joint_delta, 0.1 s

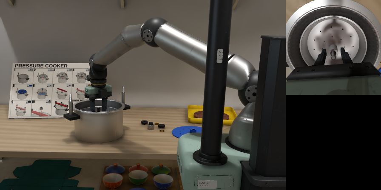R joints -57 61 -15 59 15 62 3, 479 524 100, 0 0 -100, 64 -77 0, 44. Torso joints 579. Base. Camera -830 323 498, 97 1 -23, 1 -100 2

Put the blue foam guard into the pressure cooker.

R500482499499496518502500 B500500500
